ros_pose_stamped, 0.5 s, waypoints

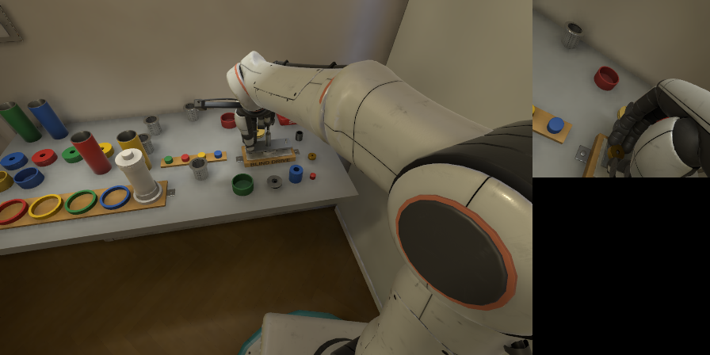R 591 271 67, 0 0 -100, 99 14 0, 14, tips 19 49 175, 34 84 177, 9 84 176, -15 61 79, -31 59 72. Base. Camera 19 165 556, 66 6 -74, 10 -100 0
pose: {position: {x: 0.5909, y: 0.2707, z: 0.0669}, orientation: {x: 0.655, y: 0.756, z: 0.001, w: 0.001}}
gripper: {position: 0.0139}
thumb: {thumb_x: 0.0189, thumb_y: 0.0486, thumb_z: 0.1755}
index: {index_x: 0.0335, index_y: 0.0835, index_z: 0.1769}
middle: {middle_x: 0.0086, middle_y: 0.0842, middle_z: 0.1761}
ring: {ring_x: -0.0145, ring_y: 0.0614, ring_z: 0.0793}
little: {little_x: -0.0314, little_y: 0.0591, little_z: 0.0720}
base: {forward: 0.0000, left: 0.0000, turn_left: 0.000}

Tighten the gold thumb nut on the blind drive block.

pose: {position: {x: 0.5924, y: 0.2709, z: 0.0669}, orientation: {x: 0.655, y: 0.755, z: 0.001, w: 0.002}}
gripper: {position: 0.0234}
thumb: {thumb_x: 0.0193, thumb_y: 0.0426, thumb_z: 0.1755}
index: {index_x: 0.0337, index_y: 0.0897, index_z: 0.1775}
middle: {middle_x: 0.0086, middle_y: 0.0897, middle_z: 0.1768}
ring: {ring_x: -0.0147, ring_y: 0.0611, ring_z: 0.0802}
little: {little_x: -0.0311, little_y: 0.0586, little_z: 0.0729}
base: {forward: 0.0001, left: 0.0001, turn_left: 0.000}
